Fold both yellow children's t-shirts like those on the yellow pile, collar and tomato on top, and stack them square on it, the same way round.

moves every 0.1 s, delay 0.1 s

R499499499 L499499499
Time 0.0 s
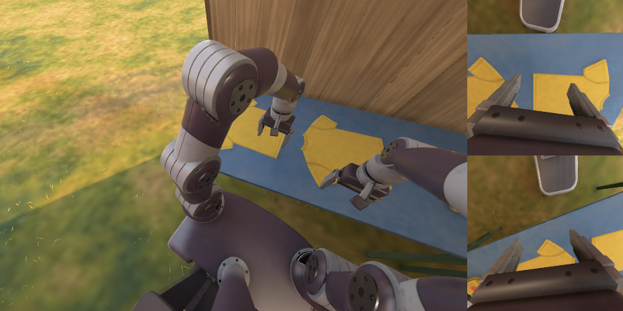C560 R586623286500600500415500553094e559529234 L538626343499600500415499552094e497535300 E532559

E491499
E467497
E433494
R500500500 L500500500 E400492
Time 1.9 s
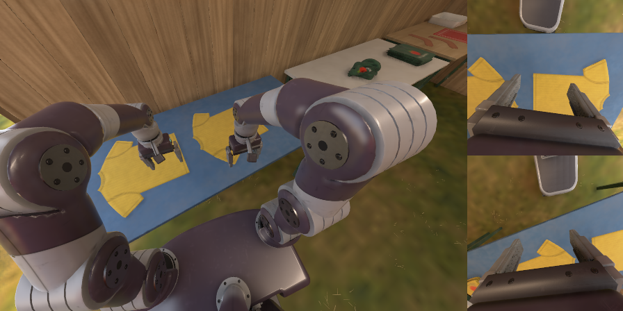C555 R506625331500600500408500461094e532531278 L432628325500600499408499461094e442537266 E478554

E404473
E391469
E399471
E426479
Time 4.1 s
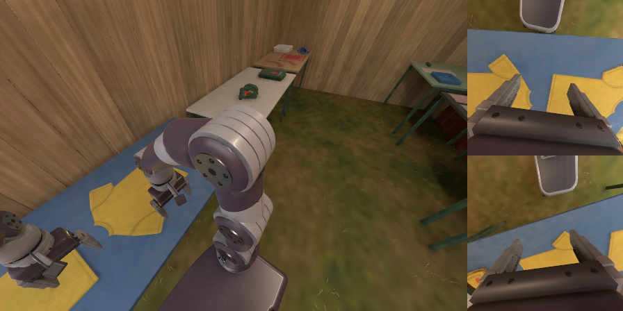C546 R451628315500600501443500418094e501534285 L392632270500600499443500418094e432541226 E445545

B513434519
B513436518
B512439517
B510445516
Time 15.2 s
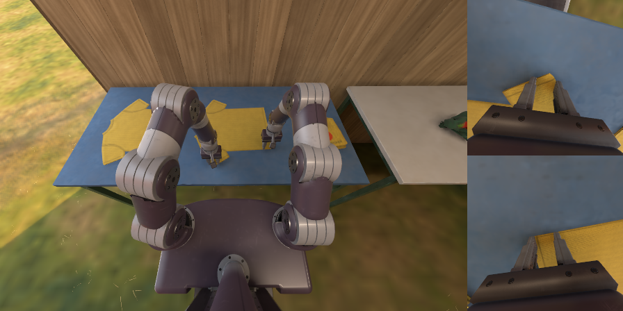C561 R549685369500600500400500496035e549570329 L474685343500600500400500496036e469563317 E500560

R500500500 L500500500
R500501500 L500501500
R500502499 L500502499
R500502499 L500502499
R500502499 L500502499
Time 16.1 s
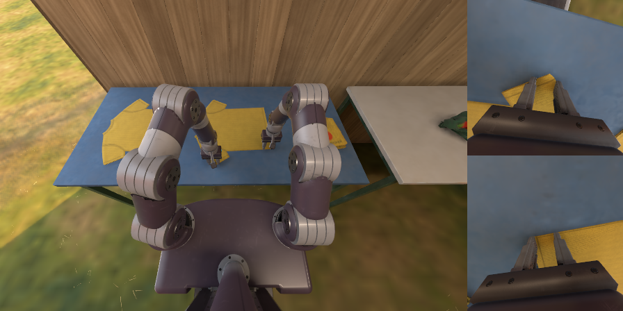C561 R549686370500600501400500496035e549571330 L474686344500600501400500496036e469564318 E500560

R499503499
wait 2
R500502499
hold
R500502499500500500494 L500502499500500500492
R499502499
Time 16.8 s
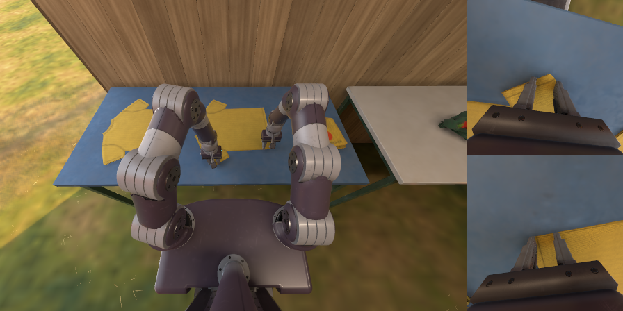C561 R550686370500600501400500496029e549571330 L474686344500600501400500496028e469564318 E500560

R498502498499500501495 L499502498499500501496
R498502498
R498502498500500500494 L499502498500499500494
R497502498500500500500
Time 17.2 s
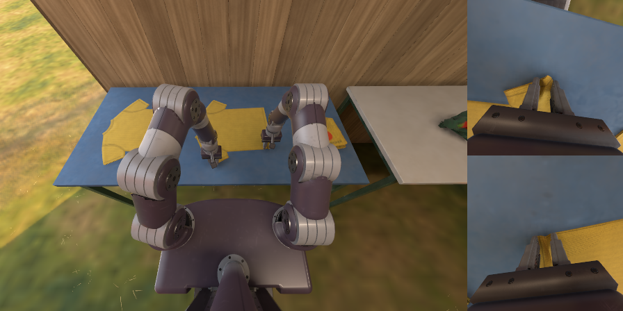C561 R549686370500600501400500496018e549571330 L474686344500600500400500496019e468564318 E500560

R497502498499500500495 L499502499500500500495
R497502498
R497502499500500500496 L499502499499500501495
hold
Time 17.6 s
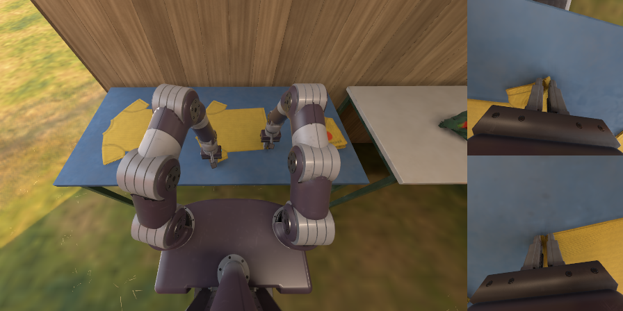C561 R548686370500600501400500495010e548571330 L474686344500600500400500496008e469564318 E500560

R498502498499500501496 L499502498500500500497
R498502498
R498502498
R498502498
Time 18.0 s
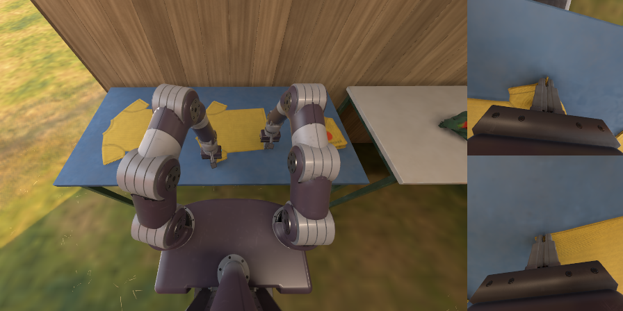C561 R547686370500600500400500495004e548571330 L474686344500600500400500496004e468564318 E500560

R498502498
hold
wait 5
R499500496 L499499496
R499497494 L499497494
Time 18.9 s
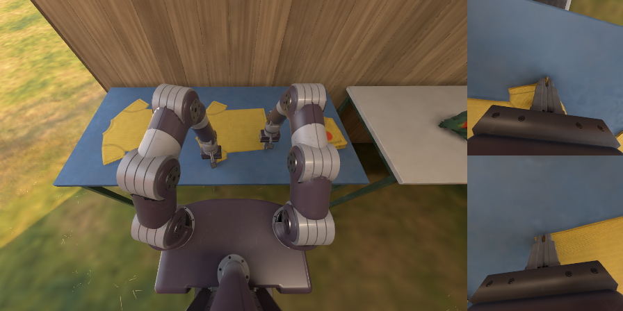C561 R547686369500600500400500495004e548571330 L474686344500600500400500496004e468564318 E500560

R499494493 L499494493
R500492492 L500491492
R500492492 L500491492
R500493493500501499500 L500493494499500501500
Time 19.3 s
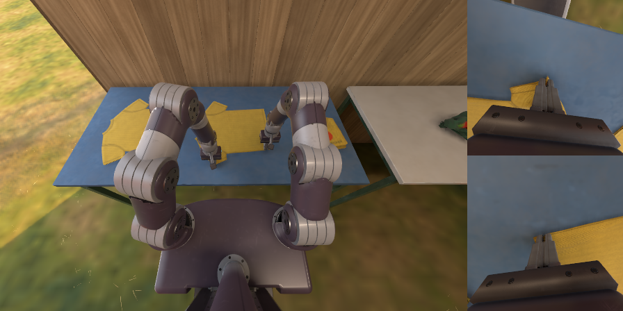C561 R547683366499600500400499495004e548567327 L474683341500600500400500496004e468561315 E500560

R500496496 L500496496
hold
hold
R500499499
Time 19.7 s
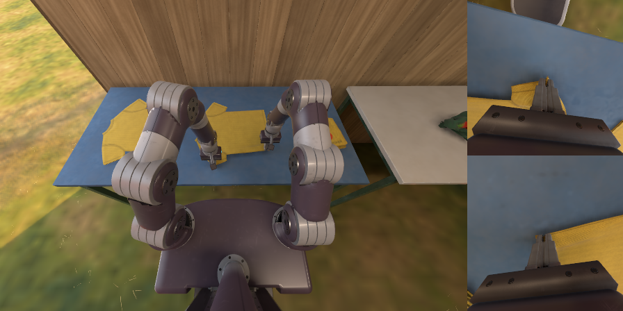C561 R547682365500600500400500496004e547567327 L474682340499600499400499496004e469560314 E500560

R500499498
R500499494 L499499494
R500499489 L499500489
R500499485 L500500485
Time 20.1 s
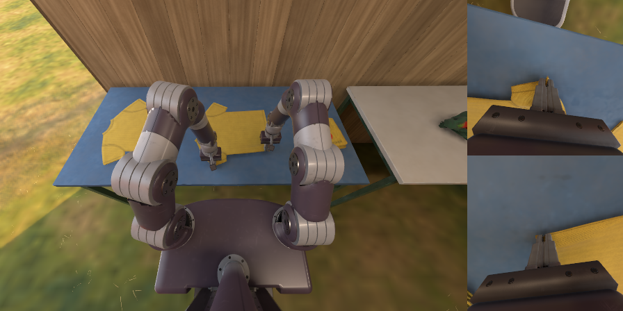C561 R547682363500600500400500496004e547566326 L474682338499600499400499496004e469560314 E500560

R500499483500499500500 L500499482
R500499481 L500499481501499499500
R500499480 L500500480
R499499480 L499500479
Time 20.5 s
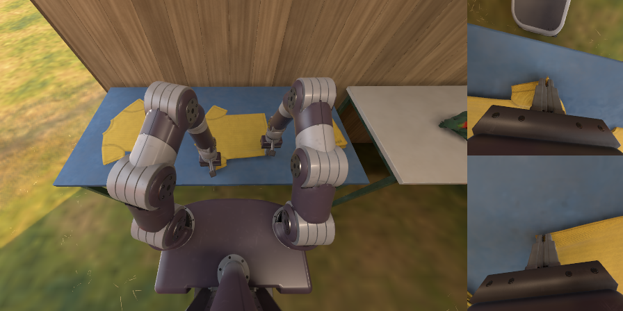C561 R547682355500600500400500495004e547563324 L474682330500600500400500495004e469558311 E500560

R499499480 L499499480
R500499481 L500499481
R500499481 L500500482
R500499484 L500499484
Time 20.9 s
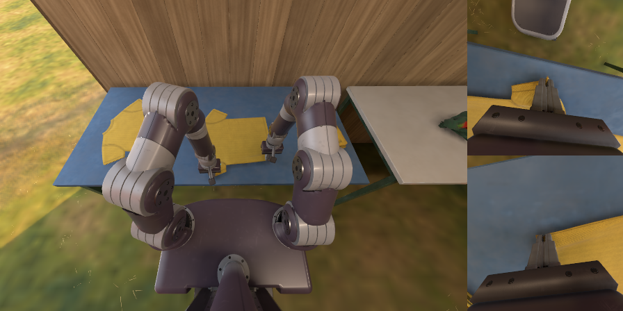C561 R547682347500600500400500495004e547560321 L474682321500600500400500495004e470557308 E500560

R500500487 L499499487
L500500493
R500499497 L500500497
hold
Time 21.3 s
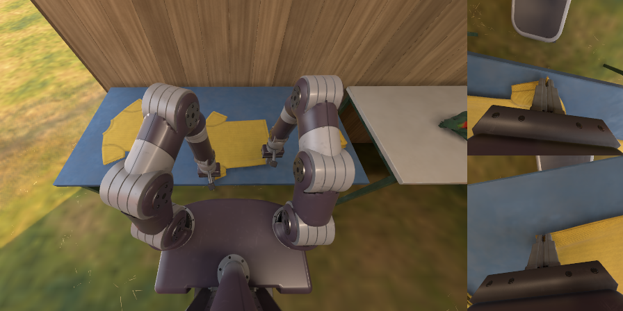C561 R547682344500600500400500495004e547559320 L474682319500600500400500495004e471556307 E500560

hold
B499500500
B490500500
B475500500
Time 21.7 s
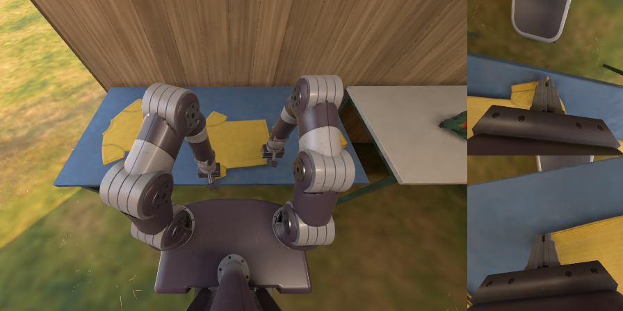C561 R547682343500600499400500495004e547559318 L474682318500600500400500495004e471556305 E500560

B462500500
B457500500
B463500500
B477500500
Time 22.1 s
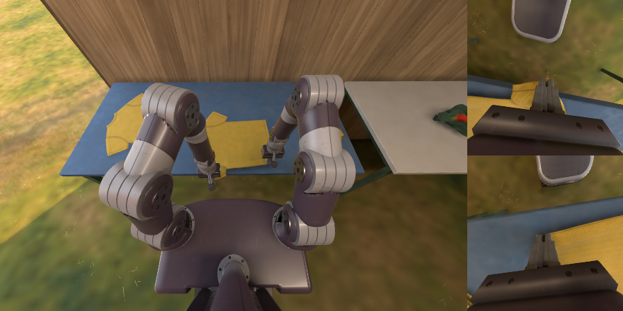C560 R547681345500600501400500495004e547559322 L474681319500600501400500495004e471556309 E500560

hold
hold
hold
hold
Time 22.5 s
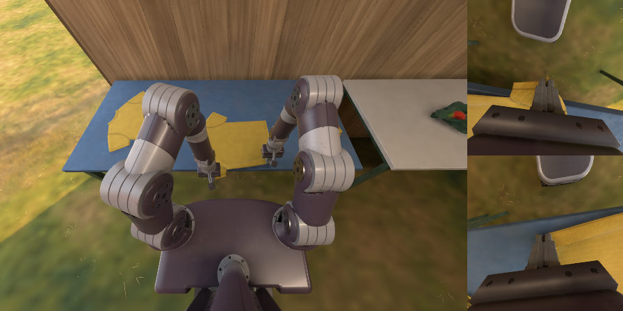C561 R547682344500600499400500495004e547559319 L474682318500600500400500495004e471556306 E500560

hold
hold
hold
hold
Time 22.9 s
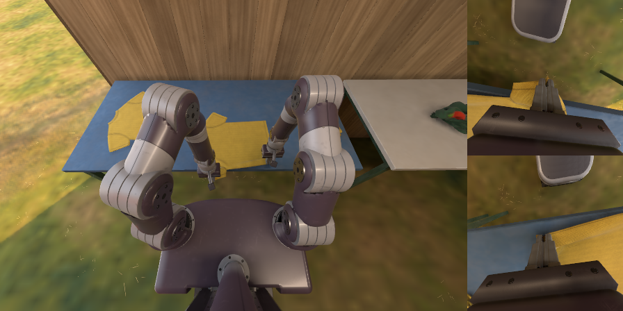C561 R547682344500600500400500495004e547559320 L474682319500600500400500495004e471556307 E500560

hold
R500499499
hold
R500497499 L500496501
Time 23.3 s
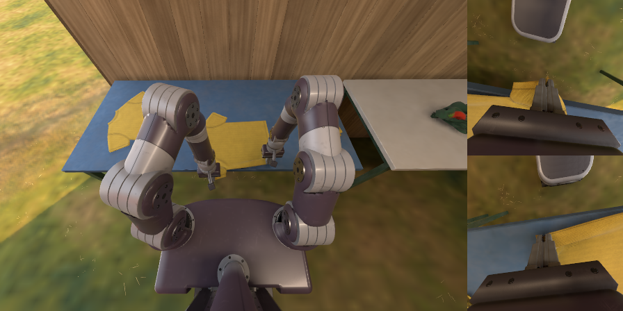C561 R547682344500600500400500495004e547559320 L474682319500600500400500495004e471556307 E500560

R500495501499500500500 L500490504499500500500
R499492502498500500500 L499485506
R499491503497500500500 L499482508499500500500
R499491504497500500500 L499480511499500500500
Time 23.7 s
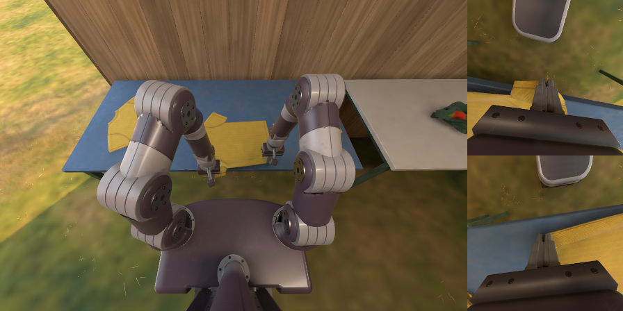C561 R547679345500600497400500495004e547558319 L474676321500600499400500495004e469552304 E500560

R500491505497500500500 L499479513498500500500
R500491505497500500500 L499479515497501500500
R499491506496500500500 L499478517497500500500
R499491508496500500500 L498478519497500500500
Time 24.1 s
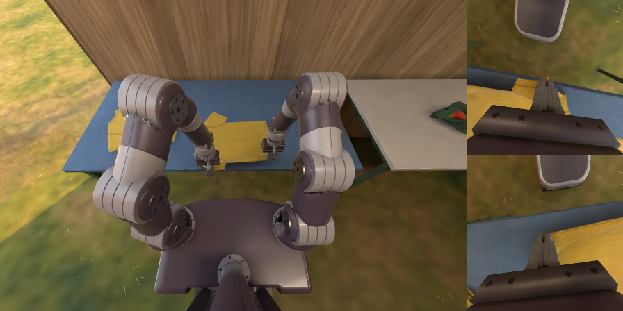C561 R547675349500600491400500495004e547557319 L474666329500600495400500495004e466547302 E500560

R499493508495500500500 L499479521497500500500
R499494508495500500500 L499481522497500500500
R500495508496500499500 L499484523496500500500
R500496508496500499500 L499487523496500500500
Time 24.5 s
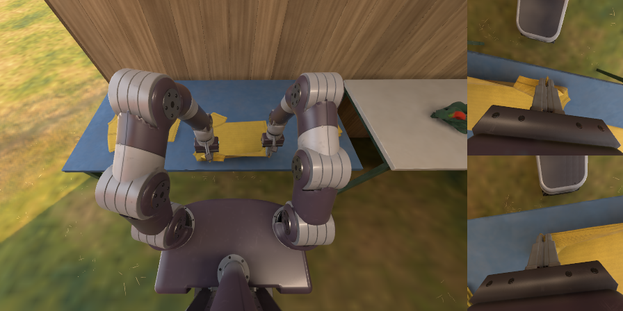C561 R547673352501599485400500495004e547559321 L473659338501599490400500495004e464546303 E500560

R499497507496500500500 L498490523497500500500
R499498506496500500500 L498492522497500500500
R500498506496500500500 L499494521498500500500
R500499505497500500500 L499496519498500500500
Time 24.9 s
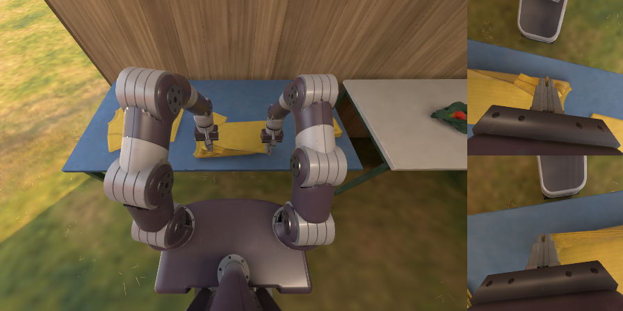C561 R546672355501598479400500495004e547562324 L473655348501599485400500495004e464549309 E500560

R500499505498500500500 L499497517498500500500
R499499504498500500500 L500498512
L500498505
R500499499
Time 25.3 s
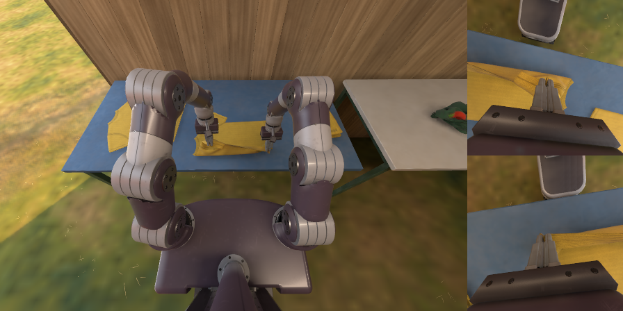C561 R546672357501597476400500495004e547564325 L472655353501598483400500495004e464552312 E500560

hold
hold
hold
hold
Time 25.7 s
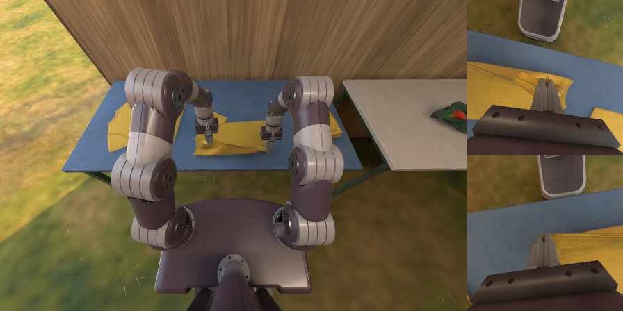C561 R546672357501597476400500495004e547564325 L472655353501599483400500495004e464552312 E500560

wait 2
R500499498 L500499498 B501500500
R500499496 L500499496 B502500500
R500499495 L500500495 B504500500
R500499493 L500500493 B506500500
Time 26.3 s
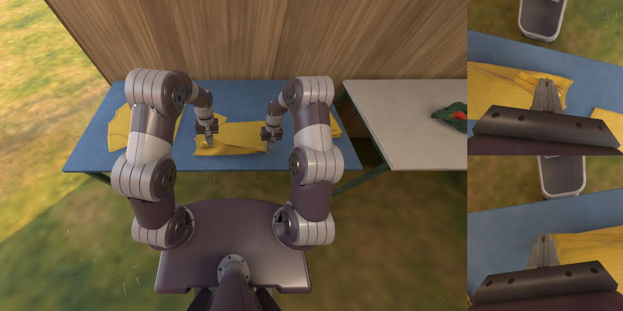C561 R546672356501597476400500495004e547563325 L472655352501599483400500495004e464551312 E500560

R500499492 L499499492 B508500500
R500499490 L499499490 B510500500
R500499488 L500499488 B511500500
R500499487 L500499487 B512500500
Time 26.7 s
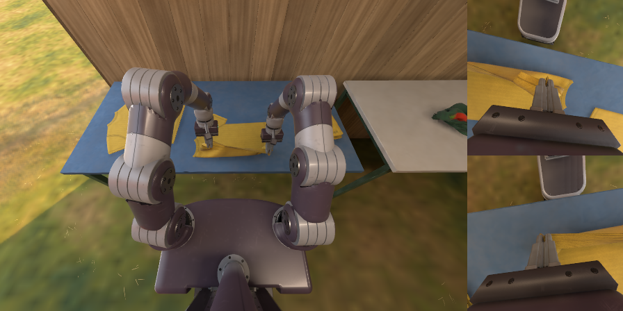C561 R546672352501597476400500495004e547561324 L472655349501599483400500495004e464550310 E500560

R500499486 L500499486 B513500500
R500499485 L500499485 B515500500
R500499484 L499499484 B515500500
R499500483 L499499484 B516500500
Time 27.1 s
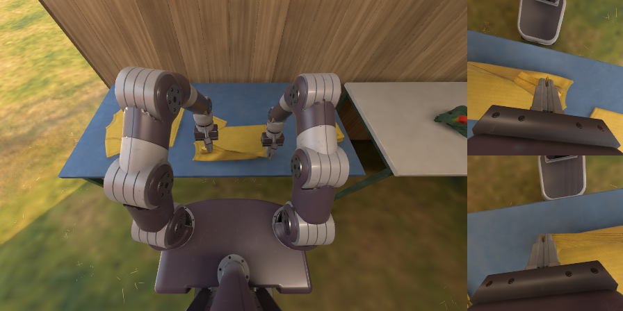C561 R546672347501597476400500495004e547558322 L472655343501599483400500495004e463547307 E500560

R499499483 L500499483 B516500500
R500498483 L500499483 B516500500
R500499483 L500499483 B516500500
R500499483 L500499483 B516500500
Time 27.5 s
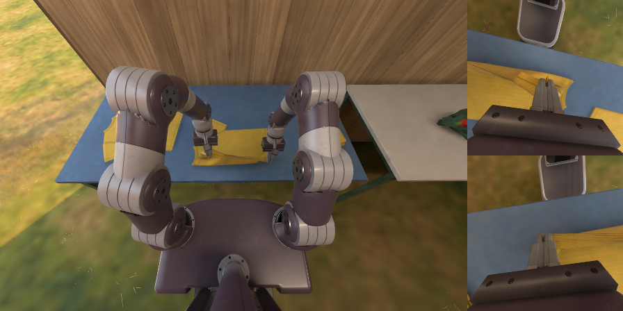C561 R546672339501597476400500495004e547556319 L472655336501599483400500495004e463545302 E500560

R500499484 L500499484 B516500500
R500499484 L499499484 B515500500
R500500485 L499499485 B514500500
R500499486 L500499486 B513500500
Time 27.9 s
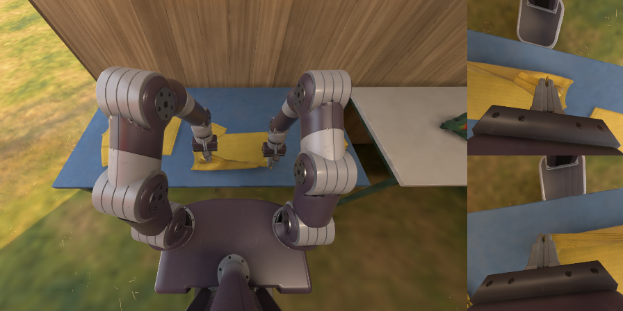C561 R546672333501597476400500495004e547554316 L472655329501599483400500495004e463543298 E500560

R500499487 L500499487 B512500500
R500499489 L499499488 B511500500
R500499491 L500499491 B509500500
R500499492 L500499492 B507500500
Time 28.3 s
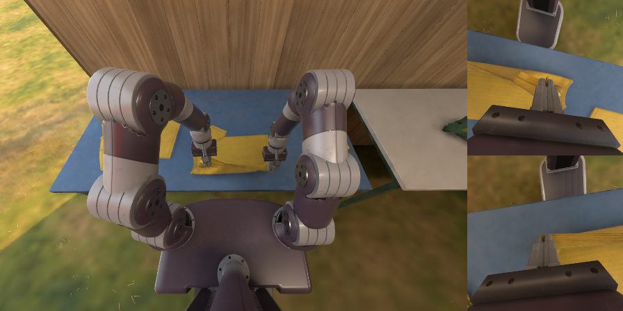C561 R546672328501597476400500495004e547552314 L472655324501599483400500495004e463541295 E500560

R500499493 L500499493 B506500500
R500499495 L500499495 B504500500
R500499497
L499500498
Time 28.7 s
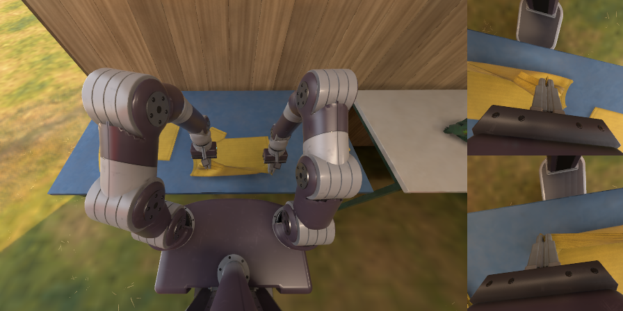C561 R546672326501597476400500495004e547552313 L473655323501599483400500495004e463541294 E500560

L499499498
hold
R500500500
hold
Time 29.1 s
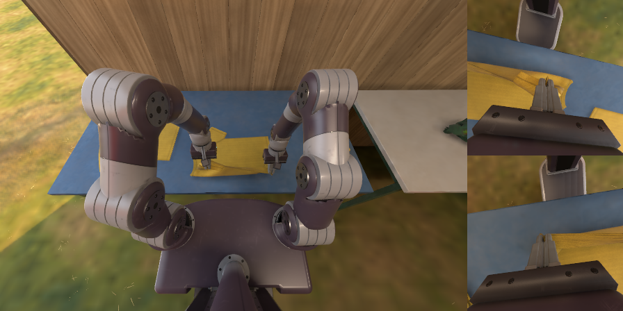C561 R546672326501597476400500495004e547552314 L472654323501599483400500495004e463541294 E500560

hold
hold
R500499499500506503500 L500500500
R499500499499511506500 L500500501499500500500
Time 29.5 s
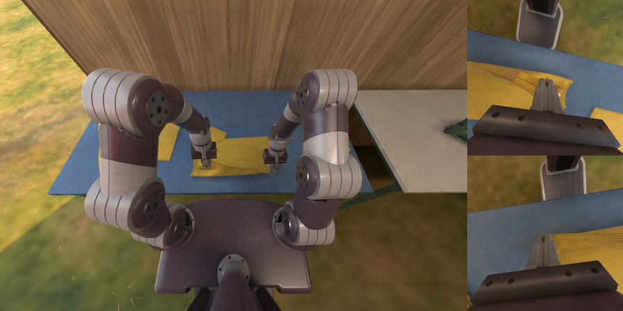C561 R546672326500597476400499496004e548552314 L472655323501599483400500495004e463541294 E500560

R499500499499513508500 L500500501498500500500
R500500499499513508500 L500501501498500500500
R500500499499513508500 L500501501498500500500
R499500499498513508500 L500501501498500500500
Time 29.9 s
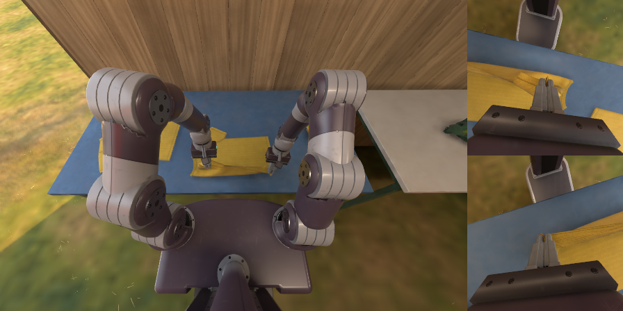C561 R546672326484596476402488516004e554553314 L472655323501598480400500495004e463542297 E500560

R499500500498513508500 L500501502498500500500
R499499500499513507500 L500502502498500500500
R499499500499514507500 L499502502498500500500
R498500500499514508500 L499502502497500500500
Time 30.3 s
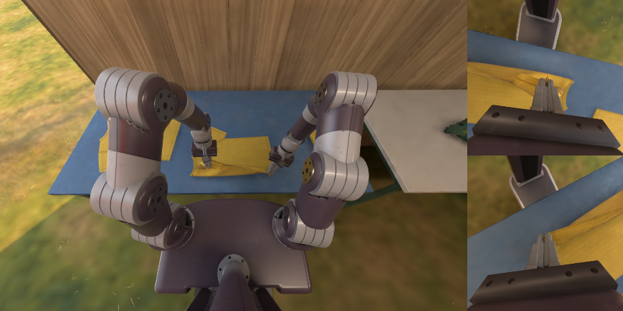C561 R546672326469592478409478535004e560555314 L472656325501597477400500495004e463544299 E500560

R498500501499513508500 L500503503497500500500
R499499501498513507500 L500503503498500500500
R498499500496513505500 L499503503498500500500
R498499499495513503500 L499503503497500499500
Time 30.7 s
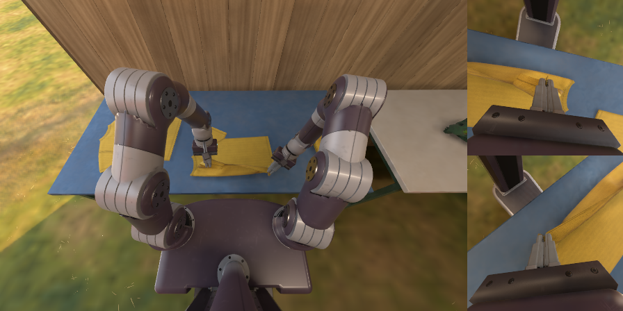C561 R545673326455588483421470553004e565557314 L472657326501596473400500496004e463546303 E500560

R499499500494513502500 L499504503497500499500
R499500500493513501500 L500504503497500500500
R499500500492514501500 L500504503497500500500
R499500500493514502500 L499504503497500500500
